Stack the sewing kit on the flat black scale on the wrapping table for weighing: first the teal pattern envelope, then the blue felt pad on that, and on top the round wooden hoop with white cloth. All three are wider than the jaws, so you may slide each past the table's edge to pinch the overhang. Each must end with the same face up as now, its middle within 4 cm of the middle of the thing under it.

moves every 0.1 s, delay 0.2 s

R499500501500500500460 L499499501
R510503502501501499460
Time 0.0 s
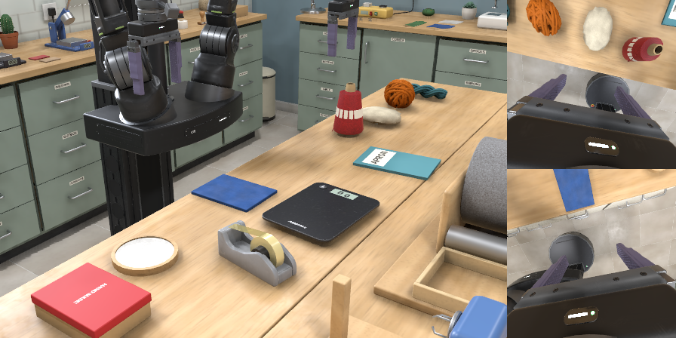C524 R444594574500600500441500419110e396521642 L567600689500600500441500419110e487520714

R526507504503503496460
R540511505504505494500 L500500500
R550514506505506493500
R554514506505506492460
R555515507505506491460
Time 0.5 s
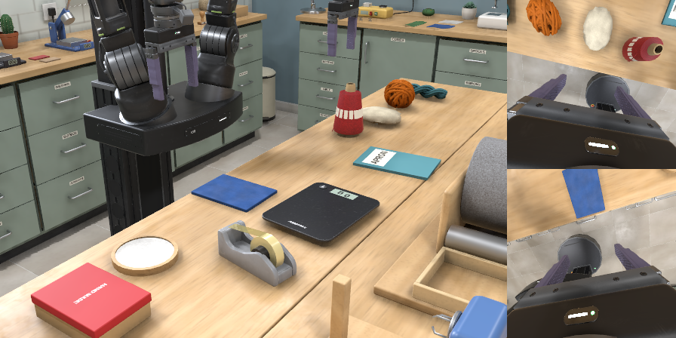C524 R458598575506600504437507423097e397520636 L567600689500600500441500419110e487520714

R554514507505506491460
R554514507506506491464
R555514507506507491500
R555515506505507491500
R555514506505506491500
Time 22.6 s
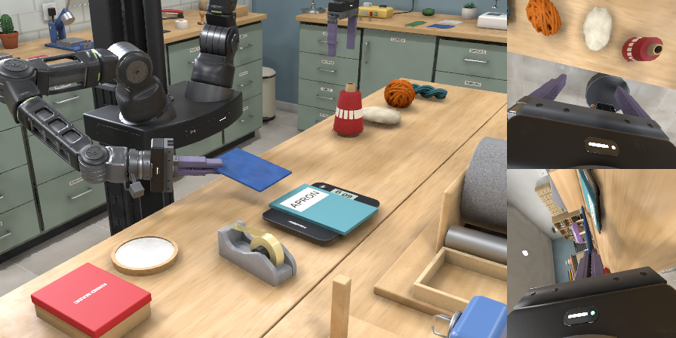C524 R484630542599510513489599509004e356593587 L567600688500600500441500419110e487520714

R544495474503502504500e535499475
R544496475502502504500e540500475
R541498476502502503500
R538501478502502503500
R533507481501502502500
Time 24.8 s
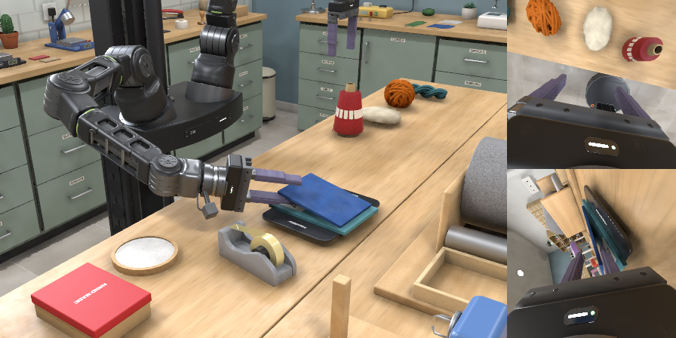C524 R522634519598518510481597517038e394596564 L567600688500600500441500419110e487521714

R499500502498499505500
R499501501496498511500
R499502501494498515500
R498502501493498517500
R498502501493497518500
R498502500493497518500
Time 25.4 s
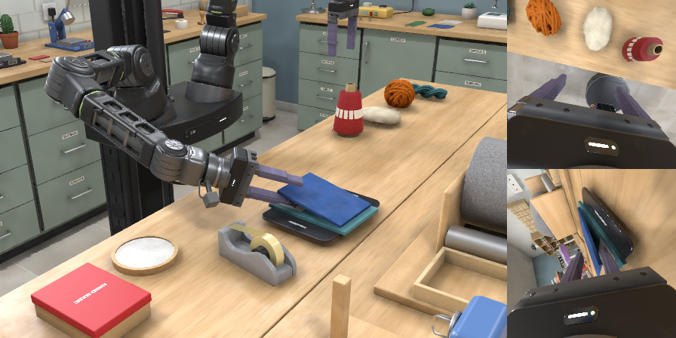C524 R522635519593535511464593510038e397586564 L567600688500600500441500419110e487521714

R497502499493498517500
R495501498493498517500
R489500491494498515500
R482496483495498511500
R477483479497500507500
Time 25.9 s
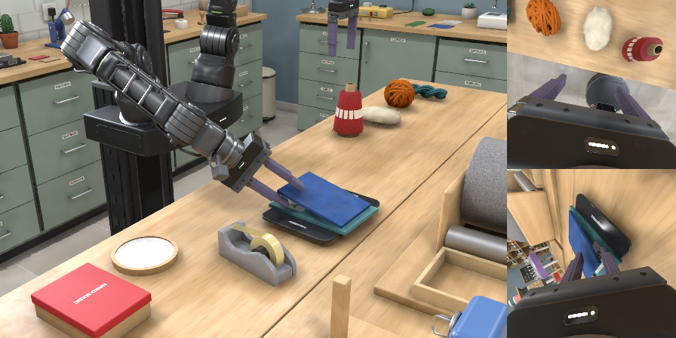C524 R520636518577564509436577497038e408568567 L567600688500600500441500419110e487521714

R475469478499502503500
R472461480499506500500
R468462482500509499500
R462472480500511499500
R456486477500512499500e475490509
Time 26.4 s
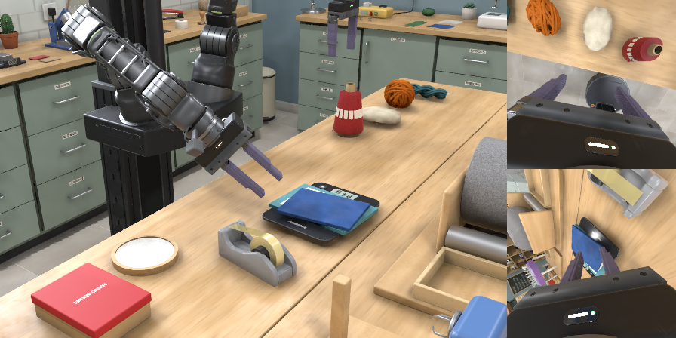C524 R506623506571570502430571498038e409560571 L567600688500600500441500419110e487521714

R452495475500512498500e475494508
R451498474500512498500e478495508
R451499474500512499500e481497507
R451500474499512499500
R454506476500511499500
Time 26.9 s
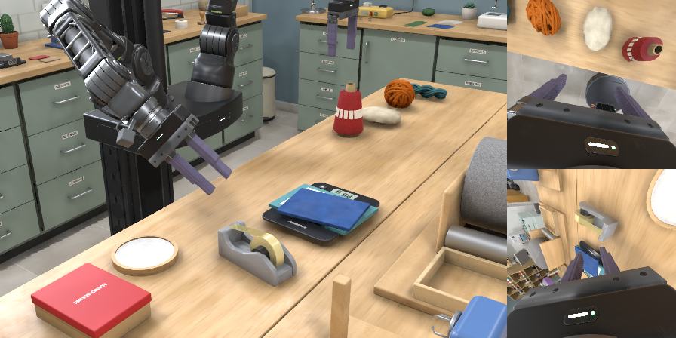C524 R481617493572568486433573514038e397554577 L567600688500600500441500419110e487520714

R459512479500509499500
R468521484500506499500
R477528489
R484530493499501500500
R486529495
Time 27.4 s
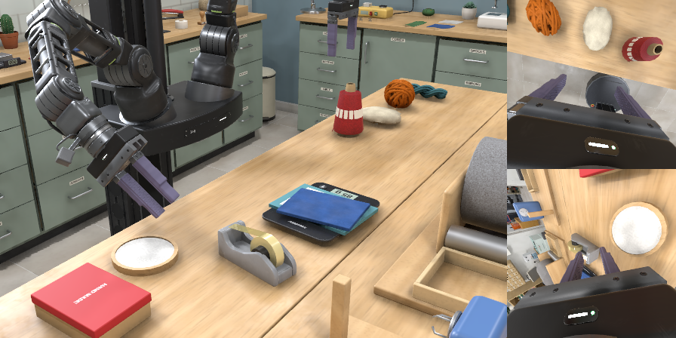C524 R459625481570567474438574524038e389557577 L567600688500600500441500419110e487520714

R489524496
R492518497
R496509499
hold
hold
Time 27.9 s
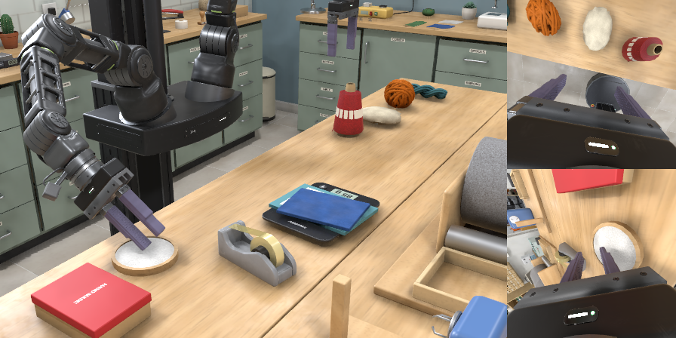C524 R453639478570567474438574524038e386565574 L567600688500600500441500419110e487520714

hold
hold
hold
R499498502
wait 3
R501504503
R499509507
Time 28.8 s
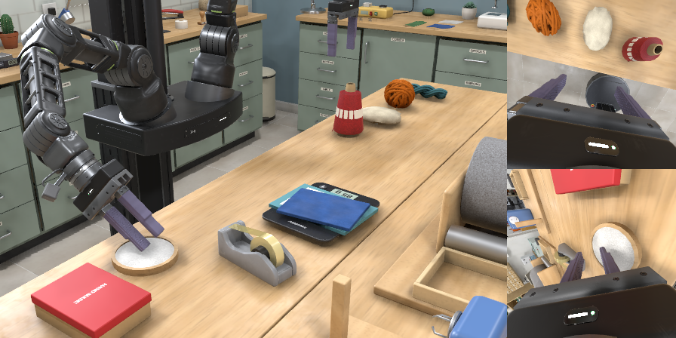C524 R453638478569567473438574524038e386565574 L567600688500600500441500419110e487520714

R486507514
R471503521
R464503524
R464504524e478491519
R470504521e482494516
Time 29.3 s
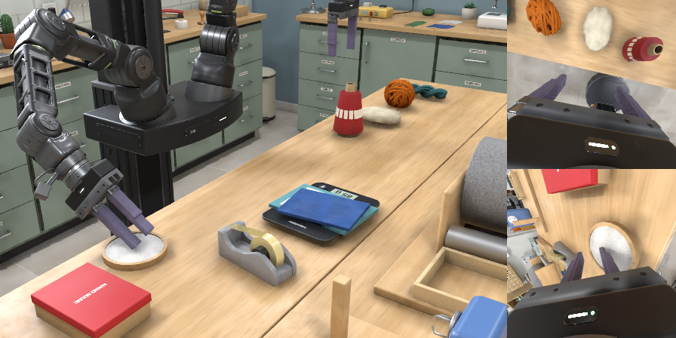C524 R446640484570566473438575524037e381563577 L567600689500600500441500419110e487520714

R476503516
R486504510
R494504505
hold
hold
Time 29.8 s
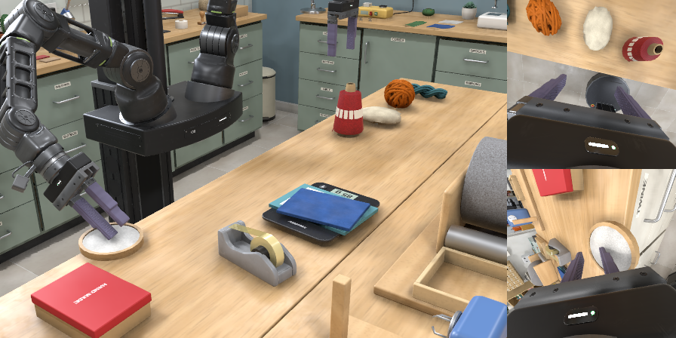C524 R434640492570566473438575524037e373559585 L567600689500600500441500419110e487520714

R498499502
R496495503501499500500
R491490505498500495500
R484486508496500489500
R478489511495500486500
R477494512494500484500
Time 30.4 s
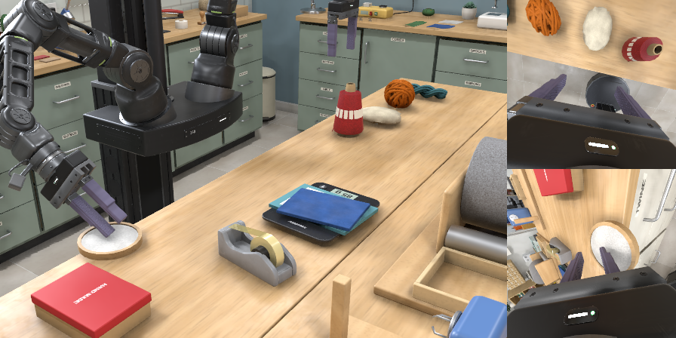C524 R432639493572564472440577523038e371558587 L567600688500600500441500419110e487521714

R476497512494500484500 L500500501
R476497512494499484500
R477498512493499483500
R478502512494500483500
R484511509494500484500
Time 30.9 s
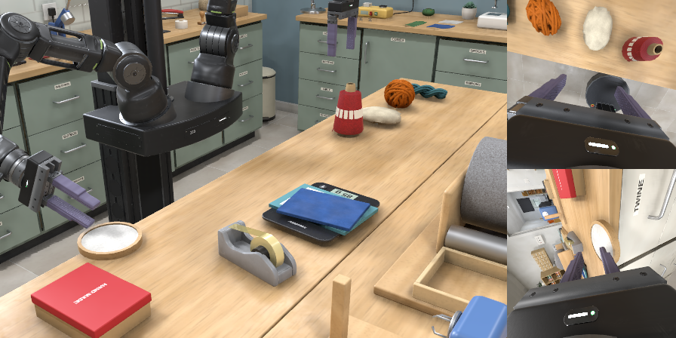C524 R420636499586539467464592514038e356569595 L566600689500600500441500419110e487521714

R491521505494500484500
R499526501494500485500
R507524499495500487500
R515514496
R520504494499500498500
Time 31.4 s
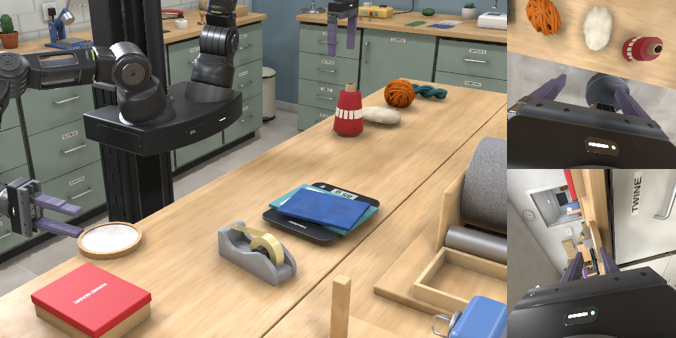C524 R413644502593507464493600502038e348594598 L566600688500600500441500419110e487521714

R519499494
R514499496e503505496
R508499498
hold
hold
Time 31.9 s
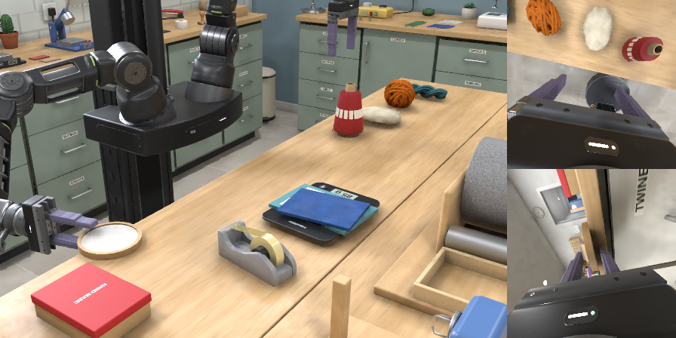C524 R421648499594500465500600500038e351603594 L567600689500600500441500419110e487520714

hold
R500499501500500500462
hold
hold
hold
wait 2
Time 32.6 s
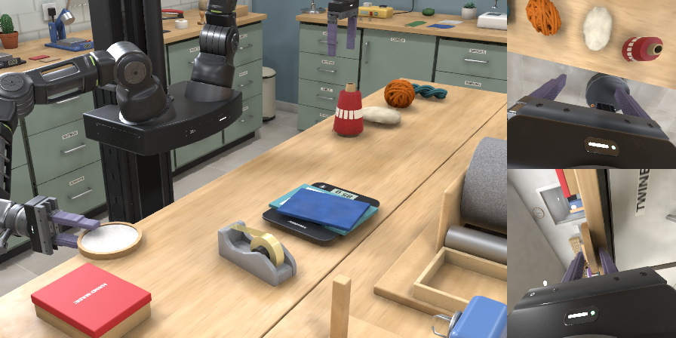C524 R422648498594500465500600500030e351603594 L566600688500600500441500419110e487520714

hold
hold
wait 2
R500483502500499501500
R501465502500498502500
R502454502501497502500
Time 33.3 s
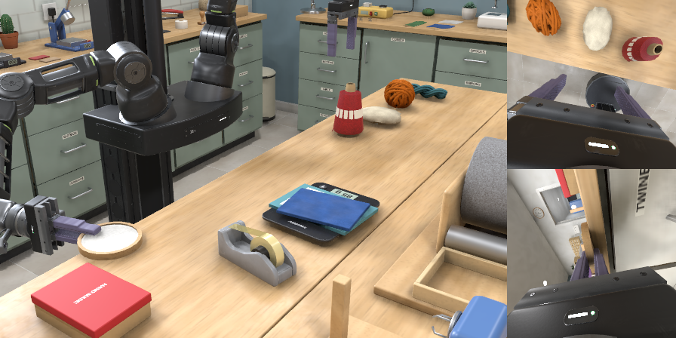C524 R422648498594500465500600500013e351603594 L566600688500600500441500419110e487520714

R504449502501496502500
R511449504501495503500
R521454506500495503500
R535468507500495503500
R547484509501495503500
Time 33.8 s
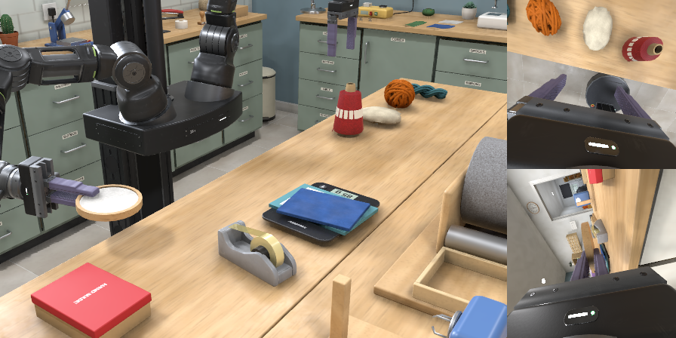C524 R424624499595505470495600502013e351584595 L566600689500600500441500419110e487520714

R552493510501495503500
R553497510501496503500
R553498511501496503500
R553498511500496504500
R552498510500496504500
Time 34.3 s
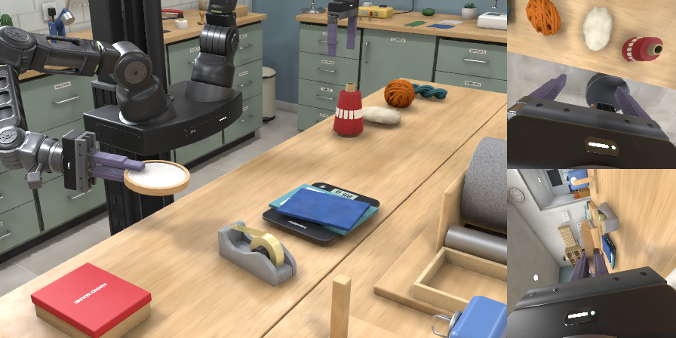C524 R449616503597512479489599503013e357574591 L566600688500600500441500419110e487520714

R552498510501496503500
R552498511501496503500
R553498511501496504500
R552498511501496504500
R552498511500496503500
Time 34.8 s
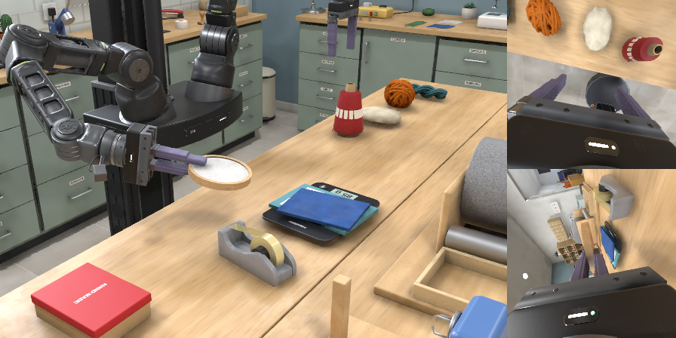C524 R479615508598518488482598503013e368572582 L567600688500600500441500419110e487520714

R552498510500496503500
R551499510501496503500
R550502510501496503500
R546507509500497503500
R537516507500498502500
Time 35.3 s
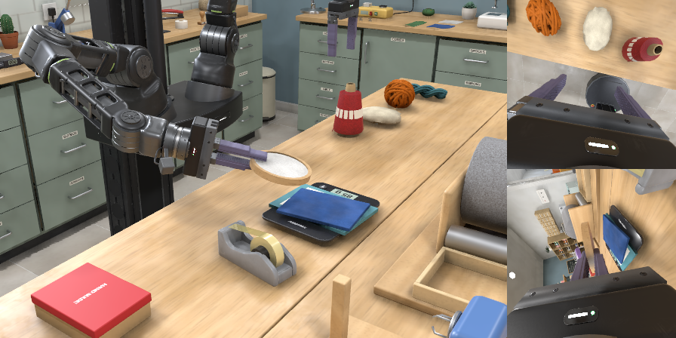C524 R508615513597524497476597503013e385571572 L567600688500600500441500419110e487520714

R527524506
R519528504
R515527503
R509521502
R504513501
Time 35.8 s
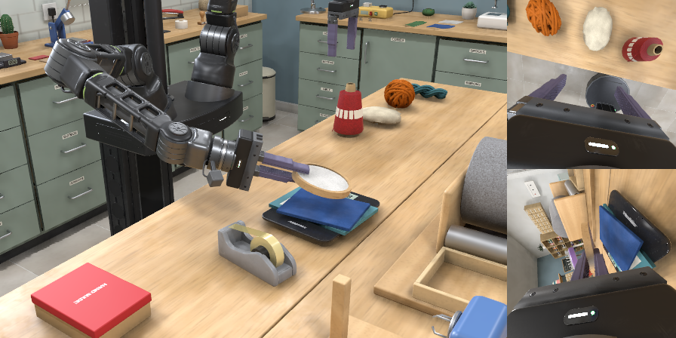C524 R527625516596527500473596503013e399578565 L567600688500600500441500419110e487520714

R501505502
hold
hold
hold
R499499501500500500525
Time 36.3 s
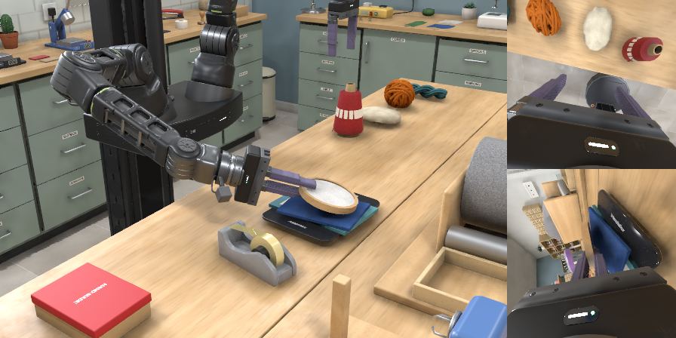C524 R530632517596527500473596503013e401583564 L567600688500600500441500419110e487520714

hold
hold
hold
hold
hold
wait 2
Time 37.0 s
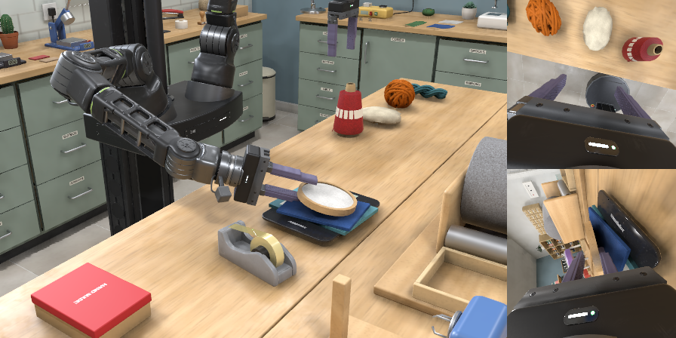C524 R530632517596527500473596503038e401583564 L567600688500600500441500419110e487520714

hold
hold
R499499501500500506500
R498501501499500511500
R497501502499499514500
R496502501499499517500
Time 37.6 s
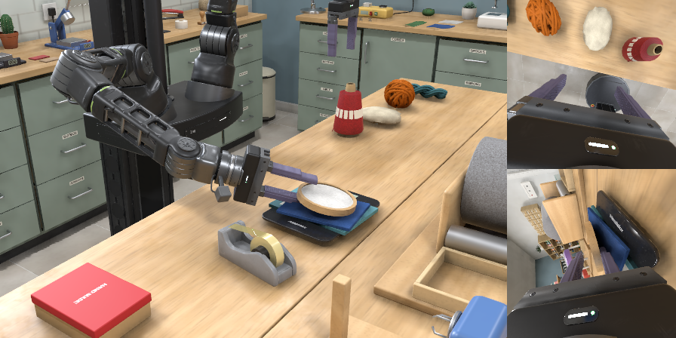C524 R530633517595530500470595503038e402581564 L567600688500600500441500419110e487520714

R496501501499500518500
R495501500499500518500
R490501500499499517500
R484498499498500515500
R476490499499500511500
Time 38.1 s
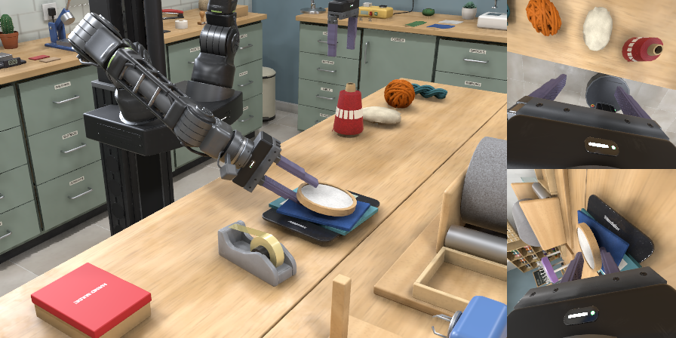C524 R528634517582557501443582501038e414563569 L567600688500600500441500419110e487520714

R470480501500500506500
R469471507500500503500
R472466512
R479469514
R486477512
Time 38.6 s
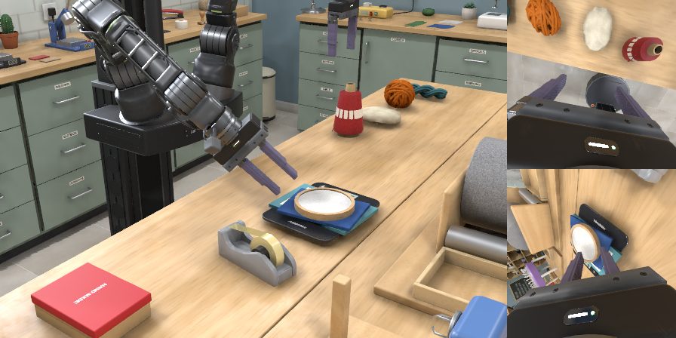C524 R515627517571570500430571500038e413550577 L567600688500600500441500419110e487520714

R493487508
hold
hold
hold
R486488499500500500540
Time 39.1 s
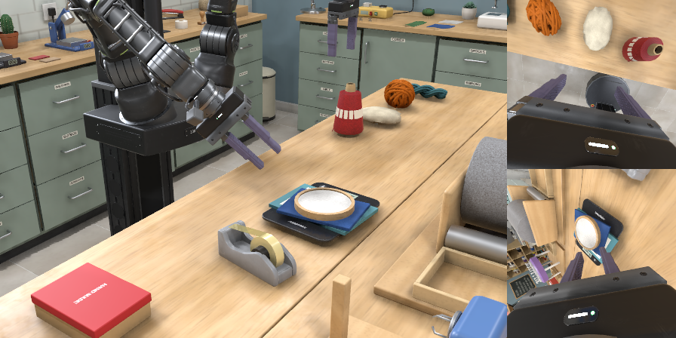C524 R508617522571571500429571500038e409542584 L567600689500600500441500419110e487520714

R472476496500500500540
R464469495500500500540
R462468495500499500540
R467471495500499500540
R475478497500500500540
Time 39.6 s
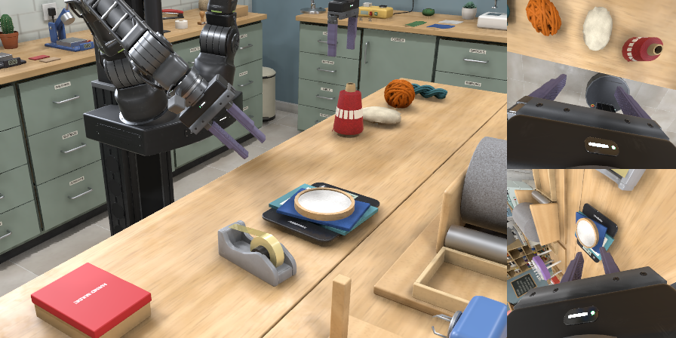C524 R498608520571571500429571501038e405538589 L567600689500600500441500419110e487520714

R486488499500500500540
R495496500500500500540
R499499501500500500539
R500499501
hold
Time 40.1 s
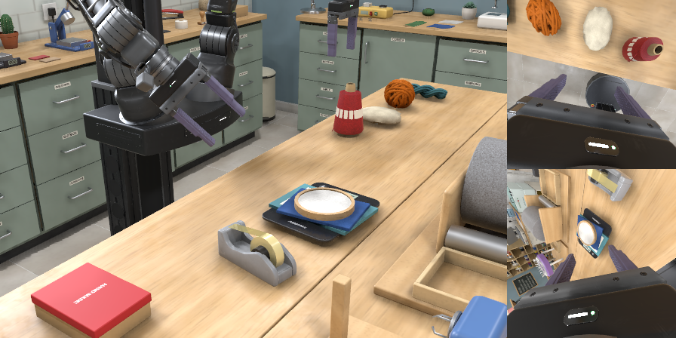C524 R487599518571571500429571500080e402535593 L567600689500600500441500419110e487520714

hold
hold
hold
hold
hold
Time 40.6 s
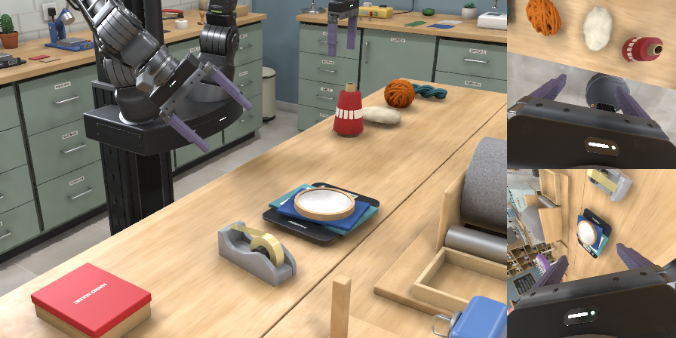C524 R487599518571571500429571500110e402535593 L567600688500600500441500419110e487520714

hold
hold
hold
hold
hold
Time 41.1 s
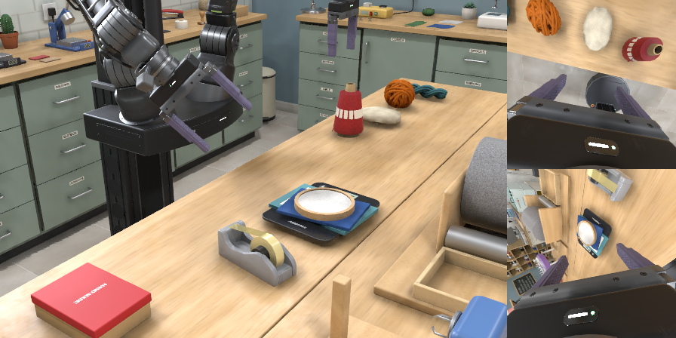C524 R487599518571571500429571500110e402535593 L567600688500600500441500419110e487520714

hold
hold
hold
hold
hold
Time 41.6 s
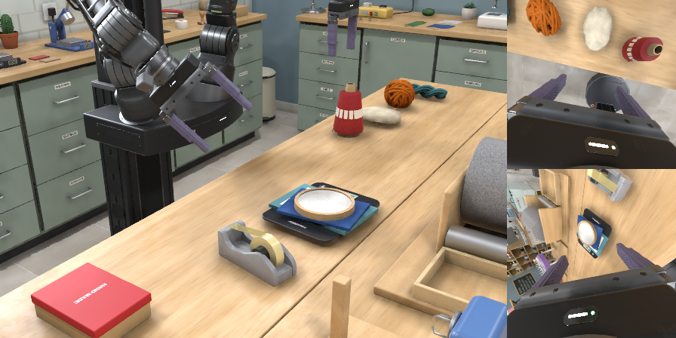C524 R487599518571571500429571500110e402535593 L567600688500600500441500419110e487520714

done
